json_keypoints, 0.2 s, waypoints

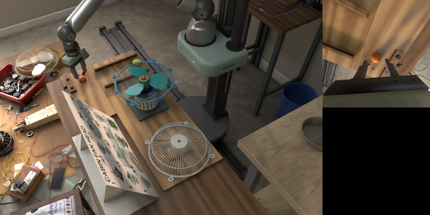R 665 -87 886, 1 0 -100, 84 54 0, 50. Base. Camera 744 1024 1797, -27 -60 -76, -89 45 -4
{"arm": {"points": [664.7, -86.6, 1005.7, 636.0, -105.4, 885.6, 694.9, -68.0, 885.9]}, "base": [0.0, 0.0, 0.000]}

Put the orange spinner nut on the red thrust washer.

{"arm": {"points": [665.1, -85.5, 996.2, 635.9, -104.4, 876.2, 694.8, -67.0, 876.3]}}
